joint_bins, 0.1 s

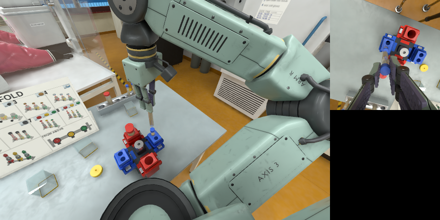R joints 82 114 -48 120 133 -108 16, 511 -56 295, 1 0 -100, -63 77 -1, 16. Torso joints 617. Base. Head -17 46. Camera 233 -24 548, 67 -20 -72, -29 -96 0

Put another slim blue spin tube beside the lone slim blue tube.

134 127 126 136 128 133 126 1 129 128 128 128 128 128
